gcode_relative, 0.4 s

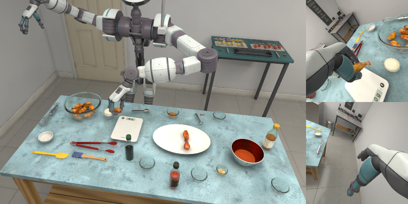R 192 -740 448, 1 0 -100, 94 -34 1, 119, tips 21 -14 152, 30 130 154, 6 130 155. L 585 34 156, 0 2 -100, -85 53 1, 31, tips 21 -33 153, 30 -84 154, 6 -83 154. Base. Camera 1605 469 1060, -78 -16 -61, -22 97 3

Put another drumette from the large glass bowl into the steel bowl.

T2 G91 G1 X7.5 Y105.7 Z-1.6 A0.2 B-0.3 C5.5 S16.1
